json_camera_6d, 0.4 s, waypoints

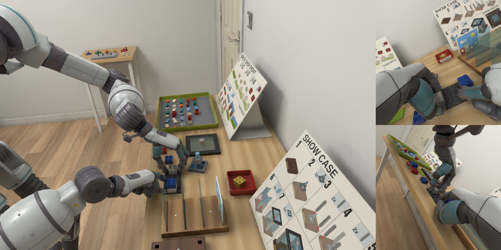R -121 257 927, 34 75 56, 72 -59 36, 0, tips 45 95 117, 41 136 150, 7 50 80. L -59 161 1015, 15 90 41, -99 15 3, 38, tips 21 -29 153, 30 -87 155, 6 -88 155. Camera 690, -8 -85 -52
{"right": {"position": [-0.121, 0.257, 0.927], "rotation": [-0.602, -0.284, 0.746, 0.721, -0.594, 0.356], "gripper": 0.000, "thumb": [0.045, 0.095, 0.117], "index": [0.041, 0.136, 0.150], "middle": [0.007, 0.050, 0.080]}, "left": {"position": [-0.059, 0.161, 1.015], "rotation": [0.031, 0.408, -0.913, -0.988, 0.153, 0.035], "gripper": 0.038, "thumb": [0.021, -0.029, 0.153], "index": [0.030, -0.087, 0.155], "middle": [0.006, -0.088, 0.155]}}

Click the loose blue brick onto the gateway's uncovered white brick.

{"right": {"position": [-0.121, 0.273, 0.934], "rotation": [-0.607, -0.270, 0.747, 0.738, -0.542, 0.403], "gripper": 0.000, "thumb": [0.045, 0.096, 0.117], "index": [0.040, 0.119, 0.155], "middle": [0.007, 0.050, 0.080]}, "left": {"position": [-0.059, 0.151, 1.011], "rotation": [0.032, 0.407, -0.913, -0.988, 0.150, 0.032], "gripper": 0.044, "thumb": [0.021, -0.026, 0.153], "index": [0.030, -0.089, 0.155], "middle": [0.006, -0.090, 0.155]}}
